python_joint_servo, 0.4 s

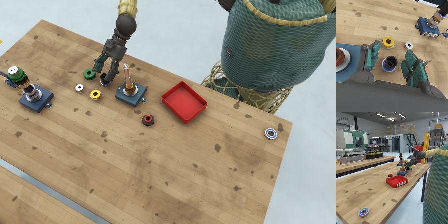R joints 118 49 62 120 59 41 61, 786 -103 78, 67 36 -65, 48 -88 0, 65. Torso joints 397. Camera 805 639 966, -20 -44 -87, -92 39 1
arm.servo_j([2.053, 0.860, 1.080, 2.097, 1.023, 0.719, 1.070])
arm.gripper.move(0.065)
torso.move(0.397)

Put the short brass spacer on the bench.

arm.servo_j([2.113, 0.862, 1.120, 2.250, 1.011, 0.832, 1.194])
arm.gripper.move(0.054)
